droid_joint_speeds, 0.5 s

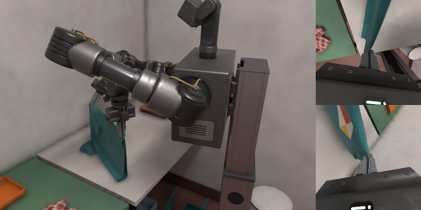R joints 65 31 -47 92 -77 -21 173, 644 -137 218, 42 50 -76, 48 58 65, 4. L joints 116 13 -110 135 -63 8 -9, 359 109 221, 0 0 -100, -63 -78 0, 4. Torso joints 749. Base. Camera -73 954 764, 28 -87 -40, -95 -31 1

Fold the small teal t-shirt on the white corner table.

[-0.10, 0.21, -0.19, 0.14, 0.16, 0.07, -0.04, 0.99, -0.22, -0.32, -0.05, -0.02, 0.01, -0.27, 0.27, 0.99, 0.003, 0.000, 0.000, 0.000]
